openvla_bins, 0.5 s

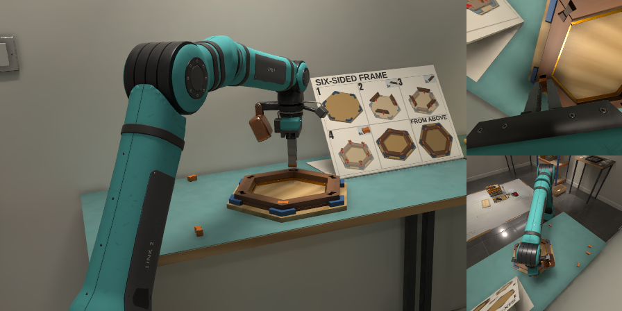R 162 10 1413, 6 96 26, -21 27 -94, 13. Camera 455, -6 -96 -26

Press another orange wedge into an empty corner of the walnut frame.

130 135 130 128 128 128 0
